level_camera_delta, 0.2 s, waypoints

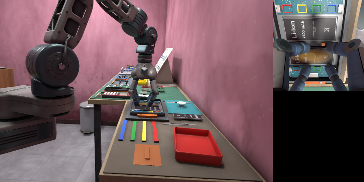R 35 206 764, 0 100 0, -67 0 74, 53, tips 0 -36 157, 36 0 158, 0 36 157, -36 0 157. Base. Camera 240, 1 21 98, 100 -3 0

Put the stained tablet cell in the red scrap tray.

R500500500499500500483t500506499i490500498m500492498r508500498 B500500500
